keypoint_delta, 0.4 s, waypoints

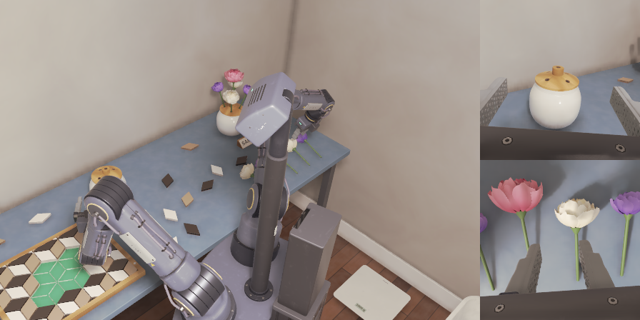R 318 1183 1666, -26 92 28, 74 0 67, 40. L -388 1128 1164, -14 0 99, 99 0 14, 110. Base. Camera 1322, 4 63 78, 100 -6 0

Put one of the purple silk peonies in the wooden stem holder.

R586527540506503506513502499 L500500500 B500500500
